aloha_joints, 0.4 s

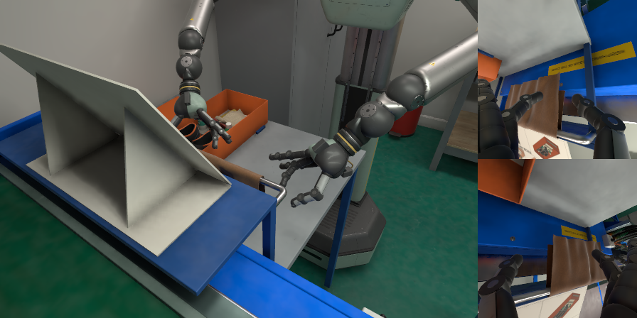R joints 83 41 -106 73 -19 5 -3, 781 -185 204, 60 48 -64, -62 79 0, 112, tips 0 -66 145, 23 102 129, 0 64 147, -23 102 130. L joints 78 36 -97 71 -23 -2 -5, 789 131 200, 61 -47 -64, 61 79 0, 46, tips 0 33 145, 23 -102 130, 0 -31 147, -23 -103 129. Torso joints 888. Base. Camera 1274 372 711, -62 -49 -61, -59 80 -5
[1.353, 0.627, -1.692, 1.246, -0.397, -0.028, -0.093, 0.37, 0.000, 0.033, 0.145, 0.023, -0.102, 0.130, 0.000, -0.031, 0.147, -0.023, -0.103, 0.129, 1.448, 0.718, -1.854, 1.274, -0.324, 0.083, -0.049, 0.89, 0.000, -0.066, 0.145, 0.023, 0.102, 0.129, 0.000, 0.064, 0.147, -0.023, 0.102, 0.130, 0.888, 0.000, 0.000, 0.000]

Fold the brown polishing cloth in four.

[1.344, 0.612, -1.695, 1.217, -0.389, -0.010, -0.105, 0.34, 0.000, 0.032, 0.145, 0.023, -0.102, 0.130, 0.000, -0.030, 0.147, -0.023, -0.103, 0.129, 1.435, 0.701, -1.855, 1.243, -0.316, 0.101, -0.059, 0.75, 0.000, -0.055, 0.145, 0.023, 0.102, 0.129, 0.000, 0.055, 0.147, -0.023, 0.103, 0.129, 0.888, 0.000, 0.000, 0.000]
